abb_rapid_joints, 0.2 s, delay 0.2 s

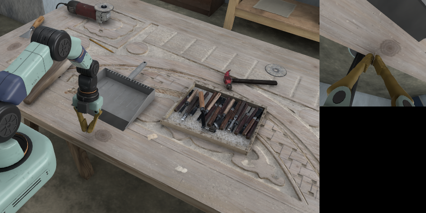R joints -8 67 81 -2 44 -7, 358 33 695, -20 -6 -98, 28 -96 0, 2. Torso joints 649. Camera -173 -496 1488, 65 33 -68, 50 -86 7
MoveAbsJ [-7.6,66.7,80.9,-2.5,44.4,-6.7], vmax, fine, tool0;
g_MoveTo 1.9;
Set_torso [649.3];

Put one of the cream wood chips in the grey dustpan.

MoveAbsJ [-8.8,64.4,79.9,-0.9,40.2,-4.1], vmax, fine, tool0;
g_MoveTo 0.0;
